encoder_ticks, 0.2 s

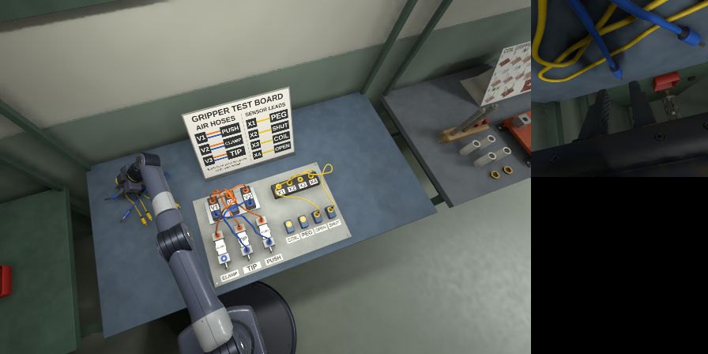R joints -8 82 11 50 82 92, 745 264 53, 0 77 -64, -100 0 0, 25. Torso joints 438. Base. Camera 209 -142 1086, 35 -16 -92, -34 -94 3
1960,2985,2179,2618,2978,3092,25,438,0,0,2048

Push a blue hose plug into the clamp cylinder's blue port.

1954,2993,2174,2618,2970,3093,25,438,0,0,2048
